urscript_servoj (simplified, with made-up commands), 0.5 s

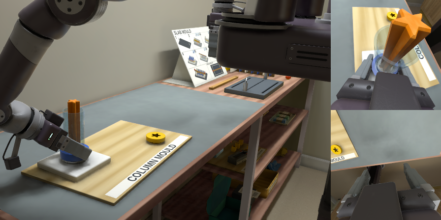R joints 23 13 29 126 0 12 -23, 297 -288 245, 0 0 -100, 0 -100 0, 94. L joints 25 92 12 43 -144 -77 24, 442 228 53, -24 -75 -61, -95 30 0, 67. Torso joints 935. Base. Camera -110 803 410, 46 -83 -31, -87 -49 5
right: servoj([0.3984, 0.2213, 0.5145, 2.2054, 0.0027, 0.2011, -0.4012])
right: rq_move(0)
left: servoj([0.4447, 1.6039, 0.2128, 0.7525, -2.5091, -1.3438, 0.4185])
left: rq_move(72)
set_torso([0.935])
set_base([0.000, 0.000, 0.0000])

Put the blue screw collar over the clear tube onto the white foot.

right: servoj([0.3986, 0.2205, 0.5152, 2.2067, 0.0027, 0.1995, -0.4013])
left: servoj([0.4469, 1.5999, 0.2164, 0.7565, -2.5096, -1.3406, 0.4130])
left: rq_move(24)
set_base([0.000, 0.000, -0.0004])
